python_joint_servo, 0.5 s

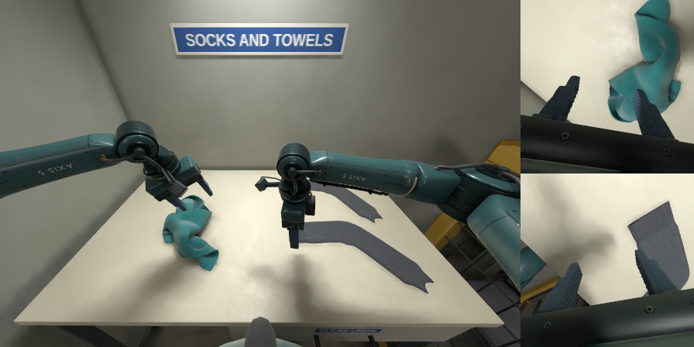R joints 87 27 -86 105 -93 101 3, 413 -93 940, -2 -13 -99, 97 -26 1, 69. L joints 96 55 -89 114 -93 74 -94, 474 177 998, 29 -23 -93, -38 86 -33, 68. Torso joints 373. Base. Head 0 34. Camera 118 0 1320, 83 0 -56, 0 -100 0
right.servo_j([1.510, 0.479, -1.506, 1.836, -1.619, 1.756, 0.047])
right.gripper.move(0.069)
left.servo_j([1.676, 0.960, -1.557, 1.992, -1.618, 1.284, -1.643])
left.gripper.move(0.068)
torso.move(0.373)
base.move(0.000, 0.000, 0.000)
head.move(0.002, 0.592)

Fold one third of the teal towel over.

right.servo_j([1.408, 0.169, -1.481, 1.562, -1.556, 1.679, 1.090])
right.gripper.move(0.047)
left.servo_j([1.507, 1.257, -1.584, 2.124, -1.848, 0.974, -1.507])
left.gripper.move(0.048)
torso.move(0.375)
head.move(0.001, 0.593)
